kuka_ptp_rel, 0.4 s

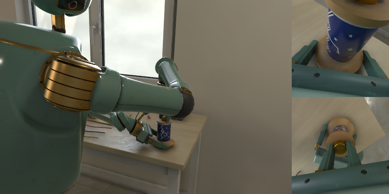R joints 86 -1 -70 74 112 -130 -75, 536 46 130, 2 0 -100, 18 -98 0, 27. L joints 45 32 -73 112 2 -64 -96, 534 46 15, 81 -34 -48, -39 -92 0, 98. Torso joints 212. Base. Camera 8 -725 477, 47 84 -27, 88 -48 3

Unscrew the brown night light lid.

R: PTP_REL {A1 -4.60, A2 -2.14, A3 6.89, A4 -0.05, A5 -1.55, A6 -8.72, A7 -44.60}
R: GRIP(0.0)
L: PTP_REL {A1 0.04, A2 0.03, A3 0.04, A4 0.14, A5 0.11, A6 -0.12, A7 -0.03}
L: GRIP(88.4)
